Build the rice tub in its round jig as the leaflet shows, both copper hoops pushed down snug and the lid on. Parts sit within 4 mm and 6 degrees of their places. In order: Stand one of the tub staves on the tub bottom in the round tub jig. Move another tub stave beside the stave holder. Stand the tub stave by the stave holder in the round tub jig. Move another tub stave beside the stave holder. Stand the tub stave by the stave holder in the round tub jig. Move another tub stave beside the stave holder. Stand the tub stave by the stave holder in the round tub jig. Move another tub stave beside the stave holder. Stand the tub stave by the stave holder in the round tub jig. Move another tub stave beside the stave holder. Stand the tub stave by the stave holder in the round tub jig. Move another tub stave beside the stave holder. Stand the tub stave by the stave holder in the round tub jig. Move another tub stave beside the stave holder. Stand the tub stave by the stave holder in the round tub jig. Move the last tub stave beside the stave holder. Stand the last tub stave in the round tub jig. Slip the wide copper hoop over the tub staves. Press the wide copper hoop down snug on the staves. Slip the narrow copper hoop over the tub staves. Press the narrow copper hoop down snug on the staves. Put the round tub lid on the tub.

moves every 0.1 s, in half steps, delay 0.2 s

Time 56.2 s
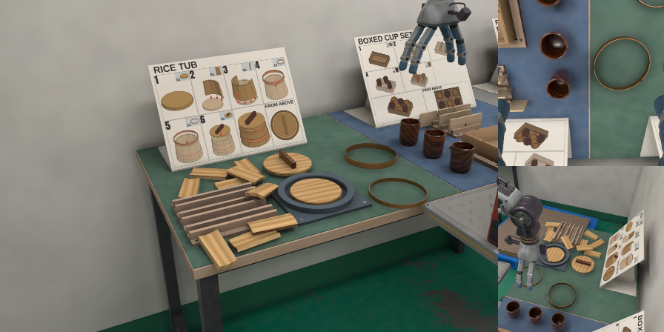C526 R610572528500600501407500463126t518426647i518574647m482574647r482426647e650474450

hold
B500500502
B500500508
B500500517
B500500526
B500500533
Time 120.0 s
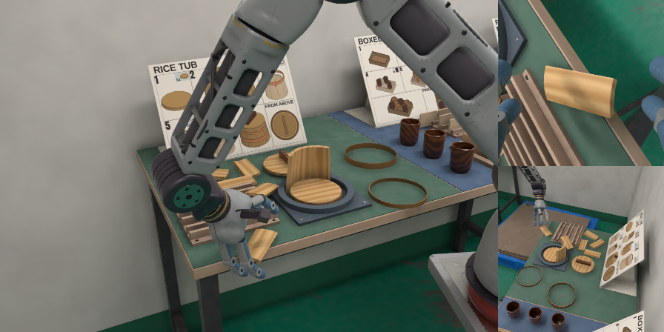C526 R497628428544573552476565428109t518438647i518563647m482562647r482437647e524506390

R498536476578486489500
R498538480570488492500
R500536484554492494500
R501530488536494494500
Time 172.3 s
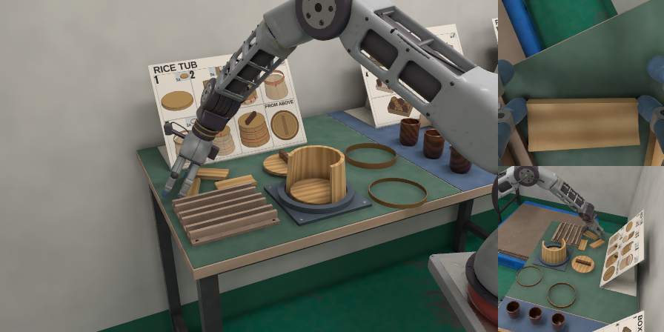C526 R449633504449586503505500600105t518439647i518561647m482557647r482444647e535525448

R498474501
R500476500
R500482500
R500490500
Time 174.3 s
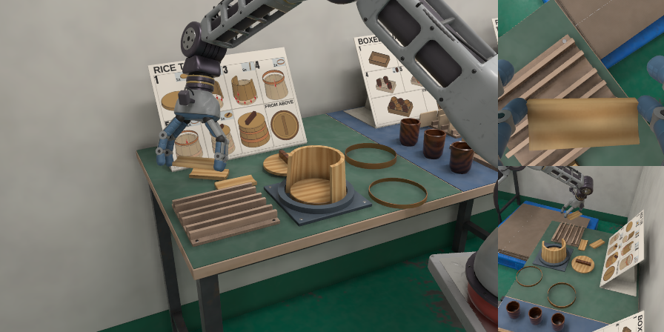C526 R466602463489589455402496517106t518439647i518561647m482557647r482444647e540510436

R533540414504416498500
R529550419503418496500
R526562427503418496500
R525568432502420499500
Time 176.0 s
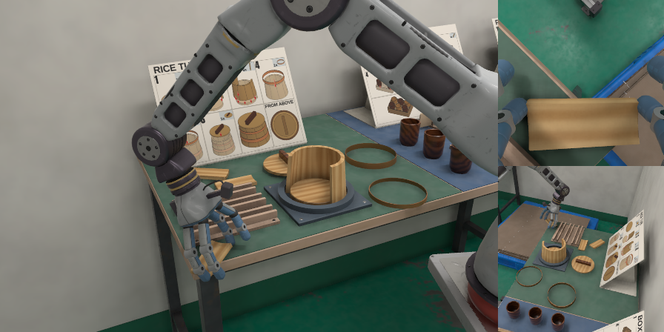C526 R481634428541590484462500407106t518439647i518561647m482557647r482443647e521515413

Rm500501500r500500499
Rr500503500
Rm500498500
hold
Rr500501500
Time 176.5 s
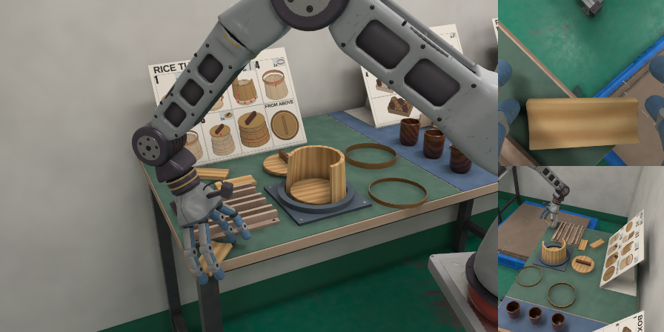C526 R481634428540590484462500407109t518437647i518563647m482564647r482437647e521515413

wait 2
R500490500i500499500m500499500r500502500
R499478498502500499500i500501500r500499500
R494468489509498500500r500499500
R490468478519494497500i500501500
R485474467536490492500
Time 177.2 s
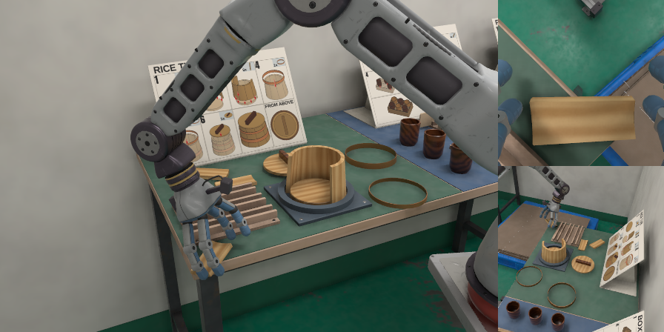C526 R481631428541590485462502407109t518437647i518563647m482563647r482438647e522513413

R482488462554484487500
R483498459568480486500
R485508463574478485500
R486516466576478484500
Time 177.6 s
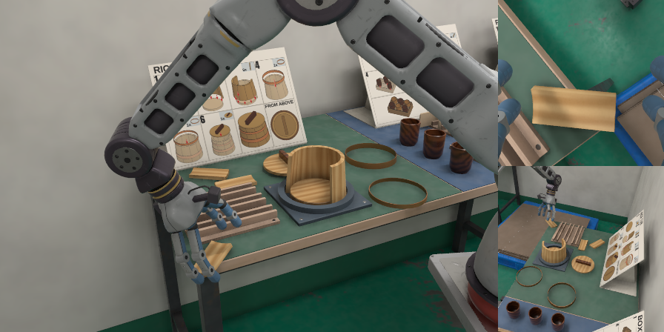C526 R478626421547587517472533410110t518437647i518563647m482563647r482437647e521511400

R487522468577478483500
R488526470577478483500
R490532473576476484500
R492536477572478486500
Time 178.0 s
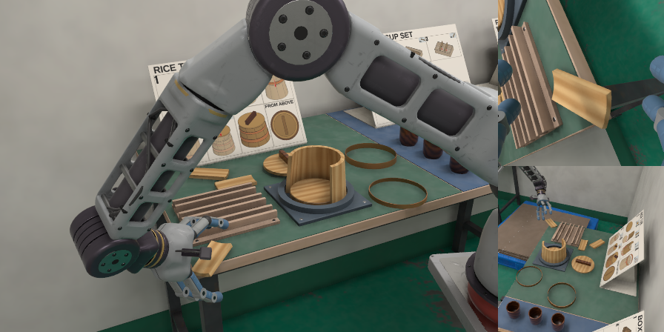C526 R475629416548557567491579439110t518437647i518563647m482563647r482437647e511522380

R494538480568480486500
R495536487551484489500
R497530490534490491500
R500516496518496495500
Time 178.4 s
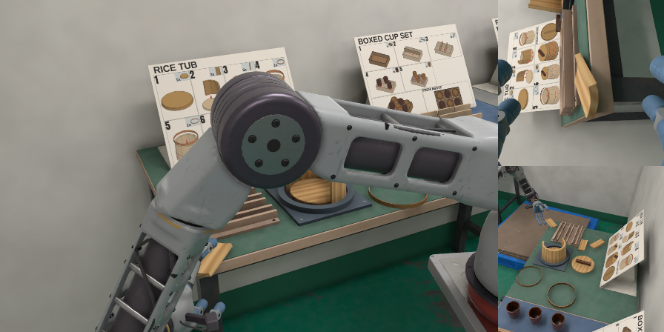C526 R473635411539511591506599486110t518437647i518563647m482563647r482437647e500547365

hold
hold
hold
R502502508t500502500i500499500r500502500
R503502514t500505500i500496500m500496500r500505500
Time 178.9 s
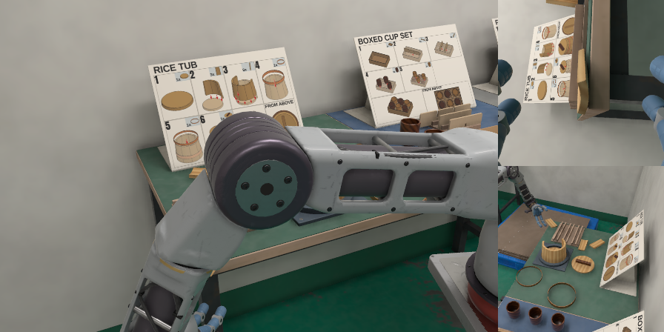C526 R473638411537500593508600497110t518437647i518563647m482563647r482437647e498558362

R507502521t500508500i500492500m500492500r500509500
R510502527499500498500t500510500i500490500m500490500r500511500
R508502527t500508500i500489500m500489500r500511500
R508502523t500506500i500489500m500489500r500511500
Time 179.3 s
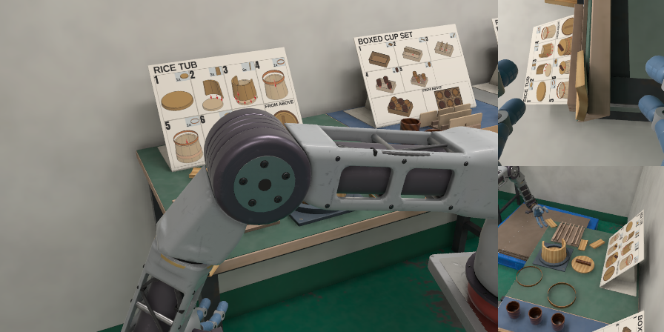C526 R474638414537500593509600497098t518443647i518558647m482558647r482443647e498557364

R508502519t500504500i500489500m500489500r500511500
R505500513t500505500i500489500m500489500r500511500
Rt500506500i500496500m500496500r500505500
R501500502t500508500i500495500m500495500r500504500
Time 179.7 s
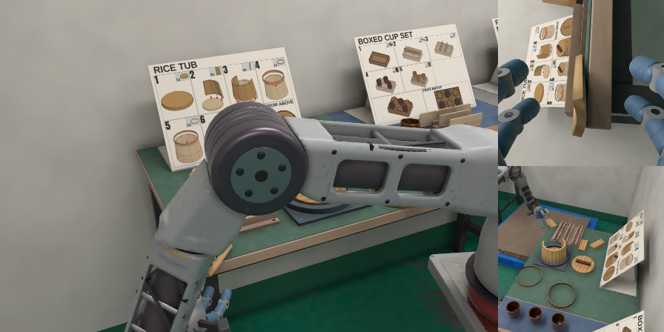C526 R475638419537500593509599497078t518451647i518545647m482545647r482456647e497556367

Rt500508500
Rt500506499i500484498m500484498r500515498
Rt500500499i500499500m500499500r500501500
Rt500499500m500489500r500511500
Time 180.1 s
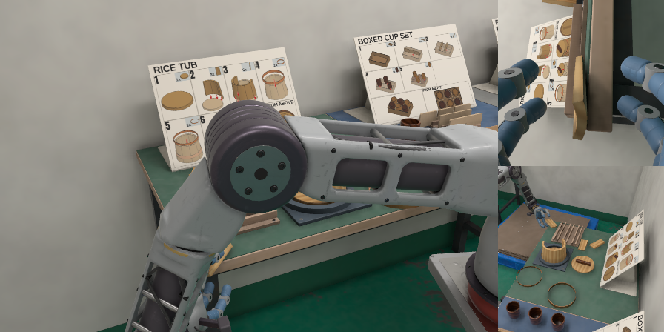C526 R475638419537500593509600497063t518460647i518539647m482539647r482461647e497556368

Rm500491502r500509502
Rm500487500r500512501
Rt500501500m500486499r500513499
Rm500485498r500515498
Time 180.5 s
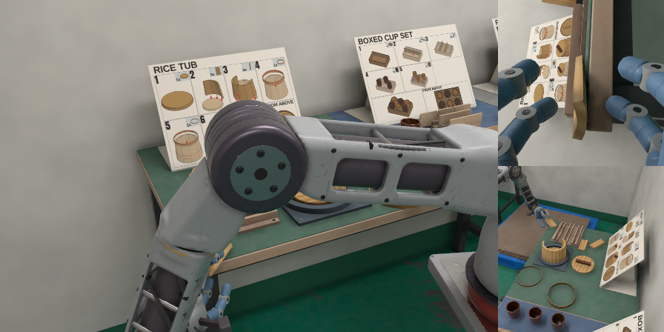C526 R475638419537500593509600497062t518460646i518538647m482528648r482473647e497556368

Rm500486497r500515497
Rm500486497r500514497
Rm500489497r500510497
Rm500486496r500514496
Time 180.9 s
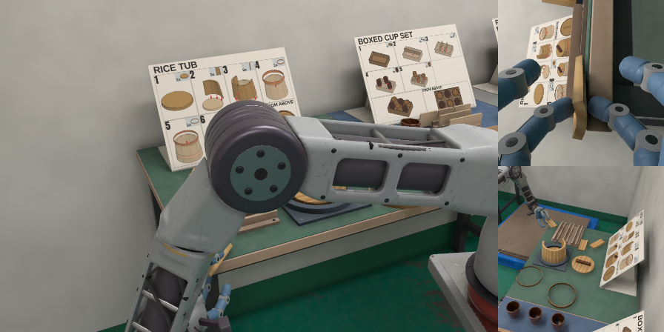C526 R475638419537500593509600497062t518461646i518539647m482512645r482489645e497556368

Rm500486495r500514495
hold
Rm500486494r500514494
hold
R500496500
R502486499
R505470502496500502500
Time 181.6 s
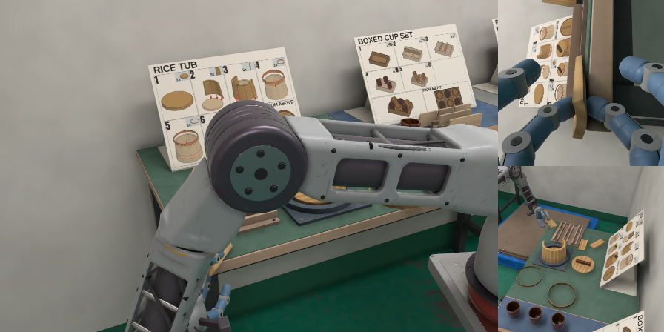C526 R475638419537500593509600497062t518461646i518539647m482510646r482490646e497556368

R516450509488500504500
R528432523477500508500
R543424538462500514500
R556424549450500518500
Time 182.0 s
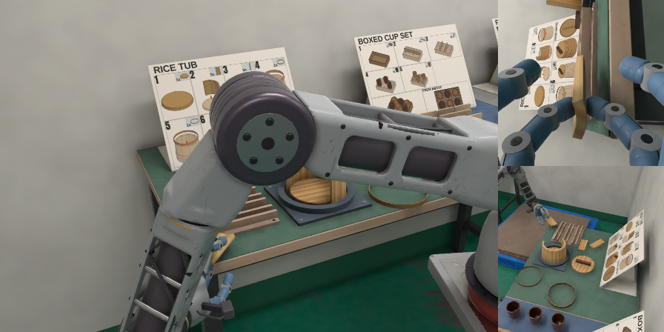C526 R478630421536506593507599491062t518461646i518539647m482510646r482490646e500547369

R563432557445500521500
R567442561442500522500
R576448568439500522500
R585454577433502523500
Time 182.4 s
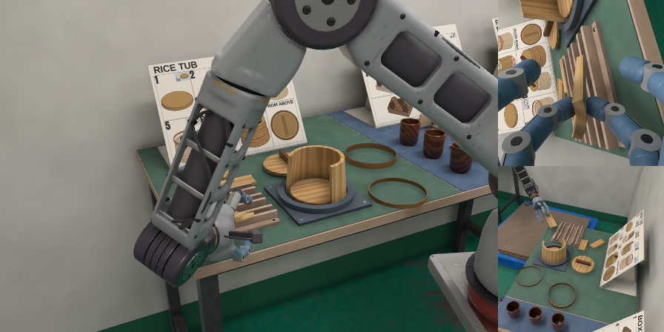C526 R490616432532544584495589455062t518461646i518539647m482510646r482490646e517513379

R587462581431502524500
R581472574438500524500
R573480568443498521500
R569484565447498520500
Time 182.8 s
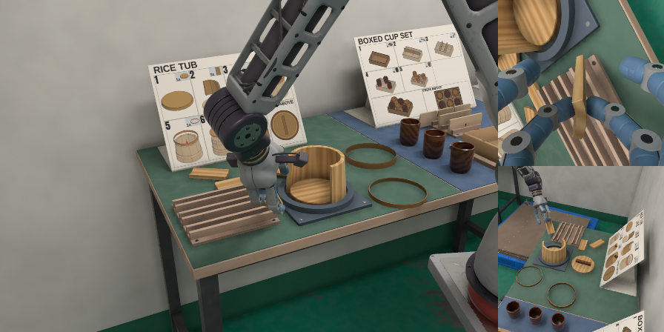C526 R508608447521583552482556419062t518461646i518539647m482510646r482490646e550487396

R567488566450498518500
R567492566452498517500
R565498562456494515500
R565504558462484514500
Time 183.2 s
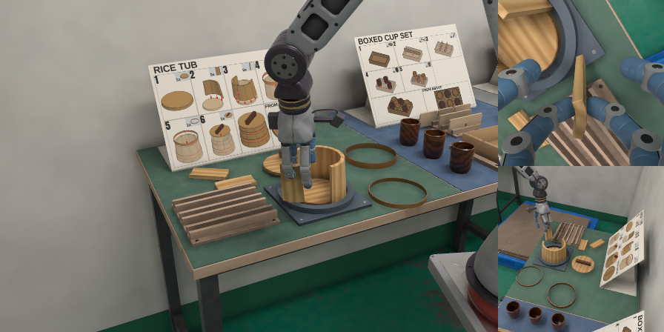C526 R523606461508598517477518404062t518461646i518539647m482510646r482490646e570480405

R554508546473476510500
R537510526488472504500
R519510510497478499500
hold
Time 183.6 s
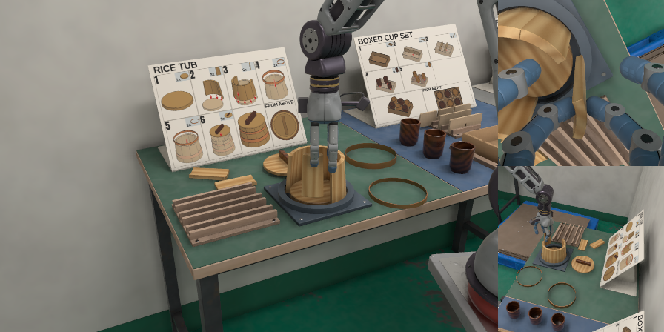C526 R535607471499600493489493401062t518461646i518539647m482510646r482490646e576482417

hold
hold
R503504501500496500500
R505510502501492502500
